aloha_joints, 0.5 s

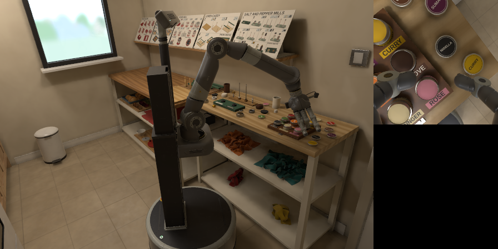R joints -14 17 -23 103 -11 48 81, 654 -85 72, 32 -13 -94, -20 -98 7, 53, tips 0 -39 161, 30 125 157, 0 37 164, -30 122 159. Torso joints 566. Base. Camera 3 -1243 675, 2 91 -42, 100 -5 -8
[-0.240, 0.303, -0.395, 1.804, -0.188, 0.831, 1.409, 0.35, 0.000, -0.039, 0.161, 0.030, 0.125, 0.157, 0.000, 0.037, 0.164, -0.030, 0.122, 0.159, 0.566, 0.000, 0.000, 0.000]

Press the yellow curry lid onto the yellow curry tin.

[-0.078, 0.405, -0.400, 1.703, -0.114, 0.923, 1.224, 0.35, 0.000, -0.039, 0.161, 0.030, 0.125, 0.156, 0.000, 0.037, 0.163, -0.030, 0.126, 0.156, 0.566, 0.000, 0.000, 0.000]
